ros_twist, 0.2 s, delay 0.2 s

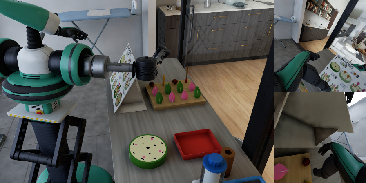R 482 -456 128, 29 -10 -95, 31 95 0, 54, tips 15 13 124, 24 82 126, 6 82 125, -10 40 66, -21 39 59. L 502 8 325, -12 -85 -51, -99 13 2, 96, tips 15 12 123, 21 -106 124, 4 -106 125, -13 -107 122, -28 -104 102. Base. Camera -860 -716 867, 81 22 -54, 24 -97 -3

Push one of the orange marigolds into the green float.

right_twist: {linear: {x: -0.003, y: 0.002, z: -0.004}, angular: {x: 0.00, y: 0.00, z: 0.00}}
right_gripper: {position: 0.056}
right_thumb: {thumb_x: 0.000, thumb_y: 0.000, thumb_z: 0.000}
right_index: {index_x: 0.000, index_y: 0.000, index_z: 0.000}
right_middle: {middle_x: 0.000, middle_y: 0.000, middle_z: 0.000}
right_ring: {ring_x: 0.000, ring_y: 0.000, ring_z: 0.000}
right_little: {little_x: 0.000, little_y: 0.000, little_z: 0.000}
left_twist: {linear: {x: 0.000, y: 0.000, z: 0.000}, angular: {x: 0.00, y: 0.00, z: 0.00}}
left_gripper: {position: 0.096}
left_thumb: {thumb_x: 0.000, thumb_y: 0.000, thumb_z: 0.000}
left_index: {index_x: 0.000, index_y: 0.000, index_z: 0.000}
left_middle: {middle_x: 0.000, middle_y: 0.000, middle_z: 0.000}
left_ring: {ring_x: 0.000, ring_y: 0.000, ring_z: 0.000}
left_little: {little_x: 0.000, little_y: 0.000, little_z: 0.000}
cmd_vel: {linear: {x: 0.000, y: 0.000}, angular: {z: 0.00}}
